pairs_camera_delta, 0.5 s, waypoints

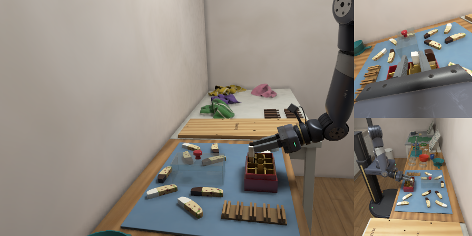R 260 90 887, -90 29 32, 23 -31 92, 30. Base. Camera 463, -8 -96 -27

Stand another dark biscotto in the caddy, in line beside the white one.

position x=-27 y=-57 z=+24 rotation rx=+13.9 ry=-16.4 rz=-27.8 grip=+4 | base forward=+0 left=+0 turn_left=+0.0
